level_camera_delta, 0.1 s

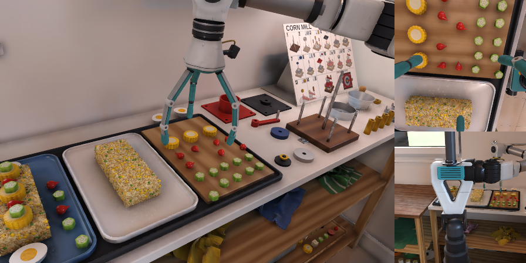R 25 338 572, -3 100 -3, 17 -2 -98, 145, tips 0 -79 200, 68 40 200, -68 40 200. Camera 458, 4 51 86, 100 -9 0

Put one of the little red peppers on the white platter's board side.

R499513501497501504482t500511500i491494500m509494500
